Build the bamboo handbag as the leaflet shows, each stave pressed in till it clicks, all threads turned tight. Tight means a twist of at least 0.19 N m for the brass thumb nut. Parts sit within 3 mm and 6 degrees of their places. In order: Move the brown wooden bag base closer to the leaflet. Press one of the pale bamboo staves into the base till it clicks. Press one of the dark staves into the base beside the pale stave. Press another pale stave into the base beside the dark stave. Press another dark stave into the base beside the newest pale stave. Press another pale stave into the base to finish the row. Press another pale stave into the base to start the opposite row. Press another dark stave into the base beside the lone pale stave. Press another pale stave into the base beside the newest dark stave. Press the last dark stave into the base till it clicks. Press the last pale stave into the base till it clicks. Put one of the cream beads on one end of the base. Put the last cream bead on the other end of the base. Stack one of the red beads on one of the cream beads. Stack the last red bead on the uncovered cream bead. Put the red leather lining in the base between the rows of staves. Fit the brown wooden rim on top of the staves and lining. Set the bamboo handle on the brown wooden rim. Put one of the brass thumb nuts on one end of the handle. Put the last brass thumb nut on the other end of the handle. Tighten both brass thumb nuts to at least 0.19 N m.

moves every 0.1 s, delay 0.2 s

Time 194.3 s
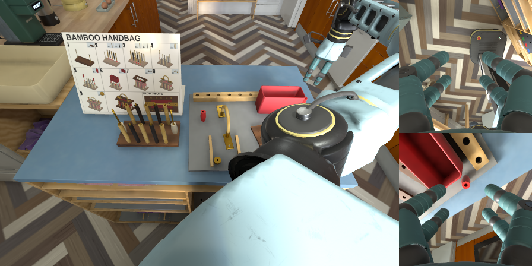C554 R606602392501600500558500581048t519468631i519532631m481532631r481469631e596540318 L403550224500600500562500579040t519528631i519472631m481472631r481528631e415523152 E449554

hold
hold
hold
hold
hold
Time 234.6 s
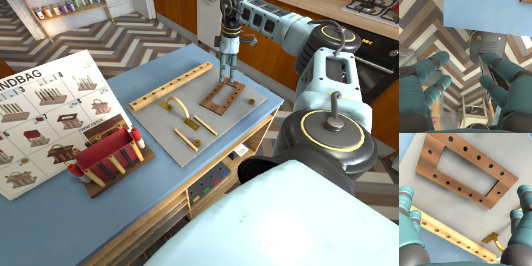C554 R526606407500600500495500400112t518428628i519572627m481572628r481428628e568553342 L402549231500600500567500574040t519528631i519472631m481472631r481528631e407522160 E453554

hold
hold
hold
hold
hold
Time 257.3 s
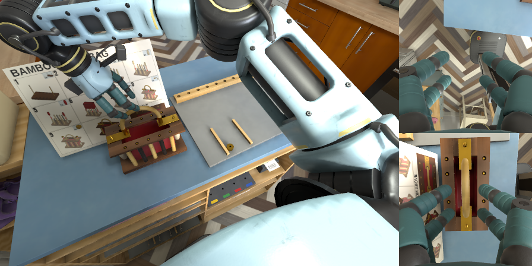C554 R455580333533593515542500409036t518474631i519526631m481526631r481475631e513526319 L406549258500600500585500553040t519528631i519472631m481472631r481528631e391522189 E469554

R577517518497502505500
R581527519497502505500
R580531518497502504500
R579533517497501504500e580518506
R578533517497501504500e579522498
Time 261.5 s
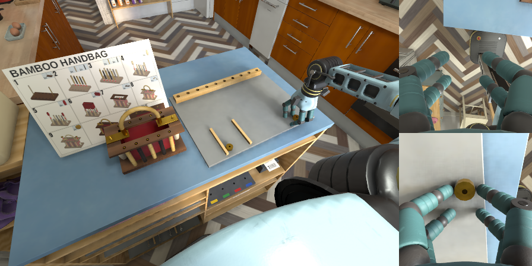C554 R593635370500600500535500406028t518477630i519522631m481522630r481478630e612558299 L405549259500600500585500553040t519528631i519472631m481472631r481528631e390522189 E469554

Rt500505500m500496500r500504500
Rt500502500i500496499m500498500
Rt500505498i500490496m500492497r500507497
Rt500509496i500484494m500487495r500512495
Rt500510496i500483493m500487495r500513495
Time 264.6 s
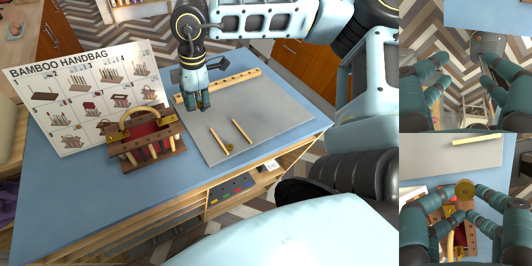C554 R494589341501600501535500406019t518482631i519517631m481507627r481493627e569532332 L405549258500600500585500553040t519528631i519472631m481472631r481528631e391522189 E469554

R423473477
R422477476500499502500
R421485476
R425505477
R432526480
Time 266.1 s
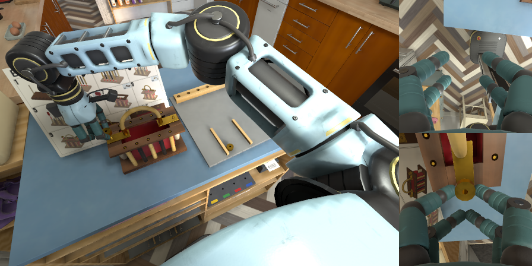C554 R432599322500600500536500407019t518482631i519517631m481507627r481493627e509537321 L406549258500600500585500553040t519528631i519472631m481472631r481528631e391522189 E469554

hold
R503499500
hold
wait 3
R502501500e498498498
R503502500
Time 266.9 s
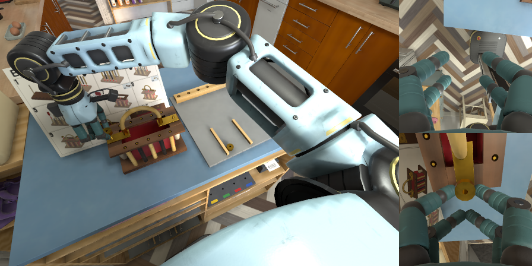C554 R433599323500600500536500407019t518482631i519517631m481507627r481493627e509537321 L406549258500600500585500553040t519528631i519472631m481472631r481528631e391522189 E469554

R503503500
R503503499499500501500
R502504499
R502505500
R502505500
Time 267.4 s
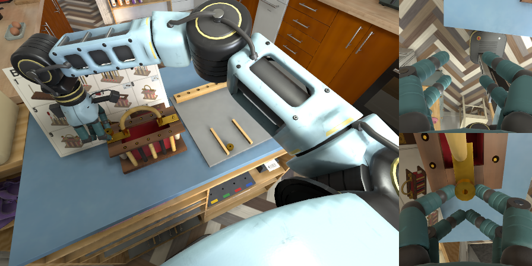C554 R433600323500600500536500407019t518482631i519517631m481507627r481493627e510536321 L406548258500600500585500553040t519528631i519472631m481472631r481528631e391522189 E469554

R502505499
R502504499
R502504499
R502505500
R502505500
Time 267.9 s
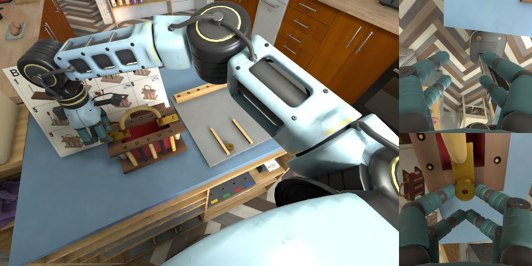C554 R433603323499600499536500407019t518482631i519517631m481507627r481493627e510538321 L406548258500600500585500553040t519528631i519472631m481472631r481528631e391522189 E469554

hold
R502499500
hold
hold
hold
hold
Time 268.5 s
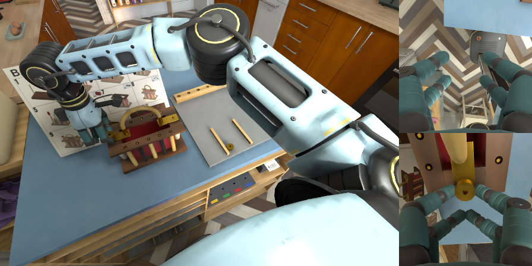C554 R433604323499600500536500407019t518482631i519517631m481507627r481493627e510538322 L406548258500600500585500553040t519528631i519472631m481472631r481528631e391522189 E469554

hold
R502500502500516499500
R501500505500532499500
R502500507501544499500
R503499508501548500500
R504499508500548500500
R505499507500546500500
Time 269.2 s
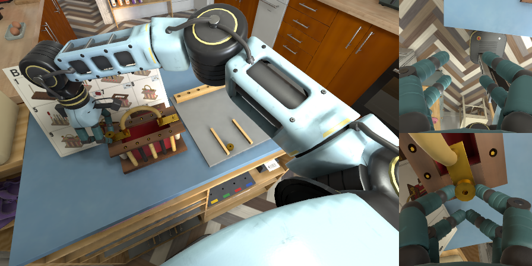C554 R433604324500600500507500400019t518482631i519517631m481507627r481493627e509538321 L406548258500600500585500553040t519528631i519472631m481472631r481528631e391522189 E469554

R504499505500532500500
hold
hold
Ri499482493
hold
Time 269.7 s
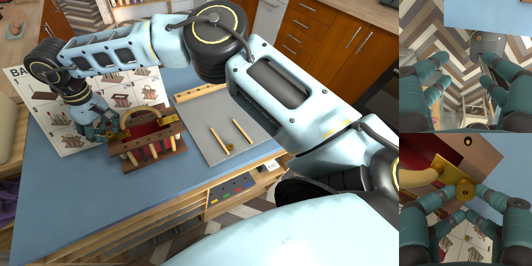C554 R433604327500600500452500412019t518482630i519518631m481507627r481493627e509537321 L406548258500600500585500553040t519528631i519472631m481472631r481528631e391522189 E469554

Rt501507498i499487495m500498499r500503499
Rt500502500i500495499m500499500r500501500
R503498500t500499500i500501500m500501500r500499500
Rt500497500i500503500m500503500r500497500
R502496500t500495499i500504499m500505500r500495500
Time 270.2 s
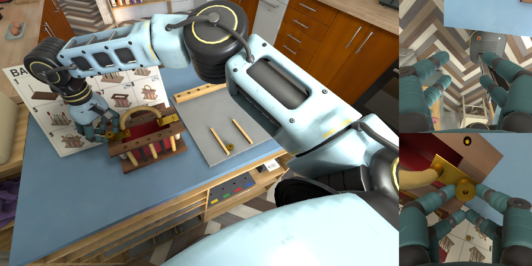C554 R433604327500600500452500412021t518482631i519519631m481507627r481493627e509537321 L406548258500600500585500553040t519528631i519472631m481472631r481528631e391522189 E469554

R502488500t500491500i500509499m500515502r500485502
R502475499500499500500t500493500i500509499m500516503r500484503
R507456499500495500500i500505500m500514503r500486503
R516440500500491500500
R535438501500485500500m500505501r500495501
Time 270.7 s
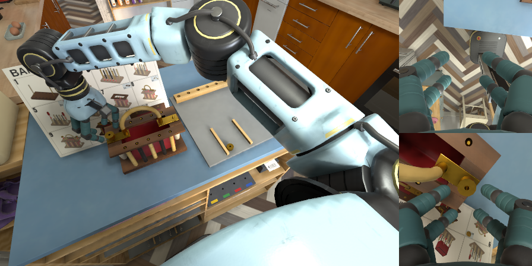C554 R434598327501600500453500412039t518473631i519528631m481521629r481479629e509535320 L406548258500600500585500553040t519528631i519472631m481472631r481528631e391522189 E469554

R554446502500480500500
R571467503500477500500i500499500
R581486504499476500500
R585502504499477499500
R586510504499478498500e580506511
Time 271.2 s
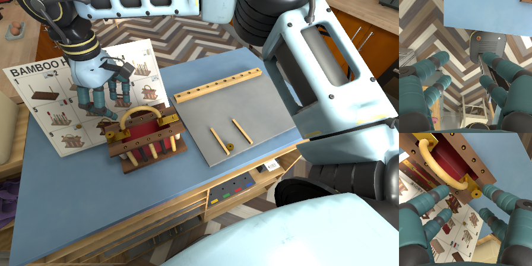C554 R449577328499600501473501404040t518472631i519529631m481527631r481473631e527523326 L406548258500600500585500553040t519528631i519472631m481472631r481528631e391522189 E469554

R586514503499478498500
R585517502499478498500
R583523502499478498500
R580531503499478498500
R574543503499479498500
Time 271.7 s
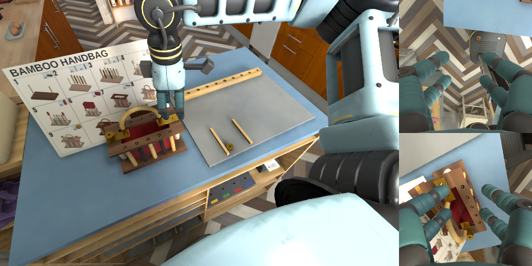C554 R485581330498600501507501400039t518472631i519528631m481527631r481473631e563526331 L405548258500600500585500553040t519528631i519472631m481472631r481528631e391522189 E469554

R566553502500480499500
R555564501500482499500
R544571500500484499500
R531574499500487499500
R520571498500490499500e507516494
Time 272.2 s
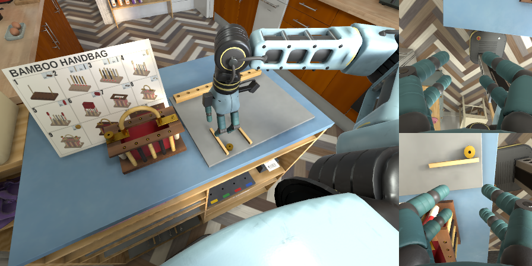C554 R517603333499600500539501408039t518472631i519528631m481528631r481472631e592543323 L405548258500600500585500553040t519528631i519472631m481472631r481528631e390522189 E469554

R511556498500493499500e498508501
R505539498
R502521499501498500500
hold
R501502499
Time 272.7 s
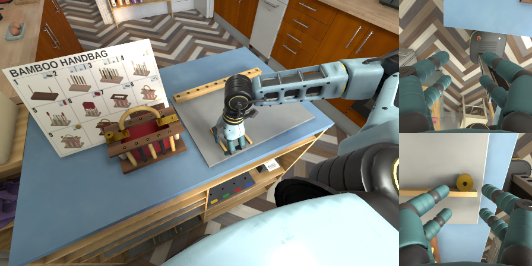C554 R524628333500600499550499413039t518472631i519528631m481528631r481472631e596550320 L405548258500600500585500553040t519528631i519472631m481472631r481528631e391522189 E469554

hold
hold
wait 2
R499500499
hold
R499500499
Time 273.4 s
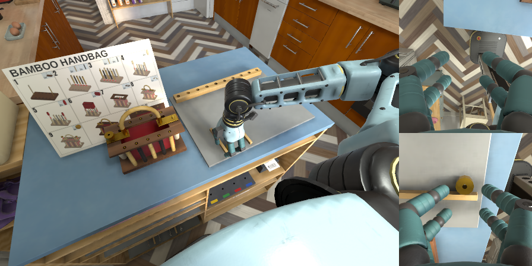C554 R524630333500600500550500414039t518472631i519528631m481528631r481472631e596551320 L405548258500600500585500553040t519528631i519472631m481472631r481528631e391522189 E469554

hold
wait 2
R500505499
R500510499
R500513499
R501511499
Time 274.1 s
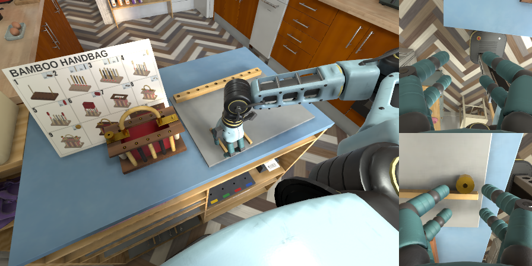C554 R524630333500600500550500414039t518472631i519528631m481528631r481472631e595551321 L405548258500600500585500553040t519528631i519472631m481472631r481528631e391522189 E469554

R501507499
R501503499
hold
hold
Rt500505500i500495500m500495500r500505500
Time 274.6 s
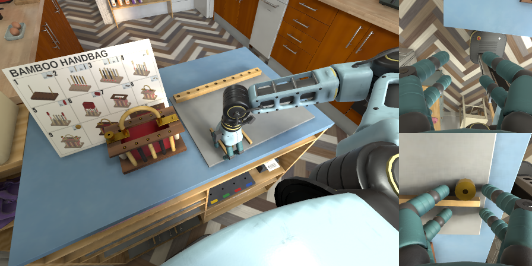C554 R524634333500600500551500414039t518472631i519528631m481528631r481472631e594551322 L405548258500600500585500553040t519528631i519472631m481472631r481528631e391522189 E469554

Rt500511500i500489500m500489500r500511500
Rt500504500i500497500m500497500r500502500
Rt500503500i500493499m500494499r500506499
Rt500504500i500496500m500496500r500504500
Rt500504500
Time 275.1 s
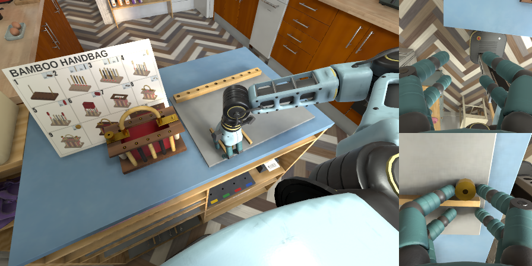C554 R524635333500600500550500414026t518479631i519522631m481521631r481478631e594551322 L405548258500600500585500553040t519528631i519472631m481472631r481528631e391522189 E469554

Rt500501501i500501501m500497501r500503501
Rt500502499i500494498m500496499r500503499
Rt500507497i500488495m500491496r500509496
Rt500510496i500483493m500487494r500513494
Ri500485494
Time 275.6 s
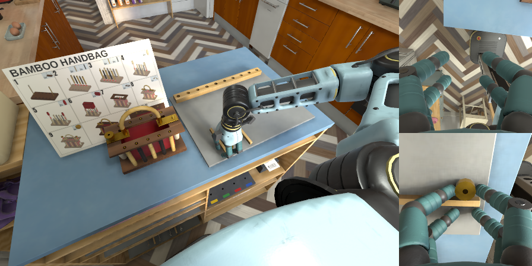C554 R524634333500600500550500414021t518481631i519519631m481515630r481484630e594551322 L405548258500600500585500553040t519528631i519472631m481472631r481528631e391522189 E469554

Rt500510497i500484495m500493498r500507498
Rm500496499
hold
hold
R500488499500498500500
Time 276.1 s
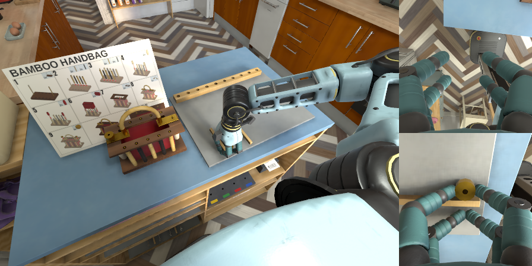C554 R524635333500600500550500414019t518482630i519517631m481506627r481493627e594551322 L405548258500600500585500553040t519528631i519472631m481472631r481528631e391522189 E469554

R498477500500494500500
R491468502500481500500
R483465505500466500500
R478469507500455499500
R476475508500451500500
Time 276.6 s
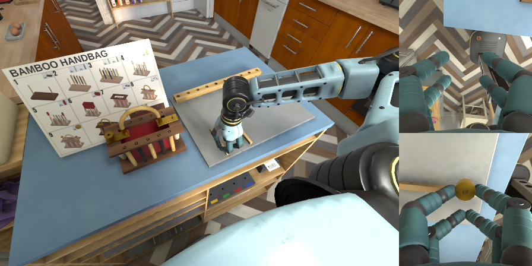C554 R522627333500600500561500421019t518482630i519517631m481506627r481493627e595550321 L405548258500600500585500553040t519528631i519472631m481472631r481528631e390522189 E469554

R476479508500450500500
R476480508501450500500
R477480508501450500500
R476481507500450501500
R476481507500450501500
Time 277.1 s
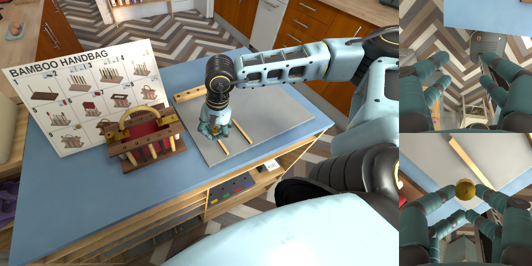C554 R512616337501600500599499484019t518482630i519517631m481506627r481493627e587546327 L405548258500600500585500553040t519528631i519472631m481472631r481528631e391522189 E469554

R476481508500450501500
R477481508500449500500e477489509
R477481508500449500500e478489508
R476480508501449501500e478490507
R476480508501450501500e478491506
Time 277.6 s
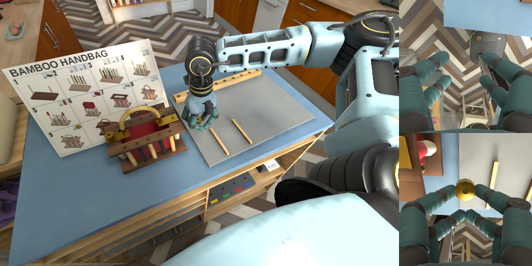C554 R502609340500600500587500550019t518482630i519517631m481506627r481493627e577542331 L405548258500600500585500553040t519528631i519472631m481472631r481528631e391522189 E469554

R476480508500450501500
R477481508500450500500
R478483507500452501500
R480487506500456501500
R485496504500467501500i500483493
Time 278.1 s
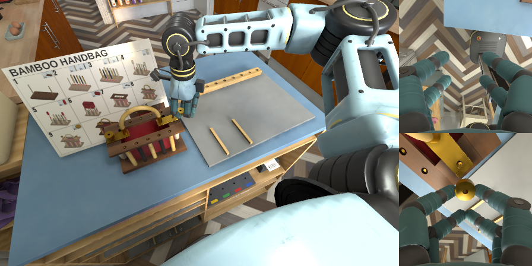C554 R490599344500600500520500598019t518482630i519517631m481506627r481493627e567538334 L405548258500600500585500553040t519528631i519472631m481472631r481528631e391522189 E469554

R491504502501479500500
R497506501501490500500
hold
hold
hold
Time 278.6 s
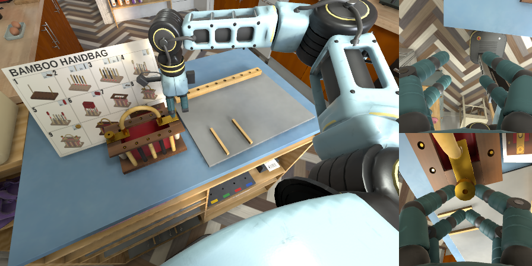C554 R485599346500600500481500598019t518482630i519517631m481506627r481493627e561539335 L406548258500600500585500553040t519528631i519472631m481472631r481528631e391522189 E469554

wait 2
R500500499
R501502499
R501503499
R501504500
R501504500
R501504499
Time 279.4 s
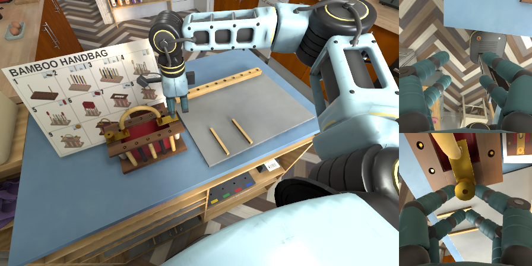C554 R485599346500600500481500598019t518482630i519517631m481506627r481493627e561539335 L405548258500600500585500553040t519528631i519472631m481472631r481528631e391522189 E469554

R501504499
R501505499
R501505499
R501505499
R501505499
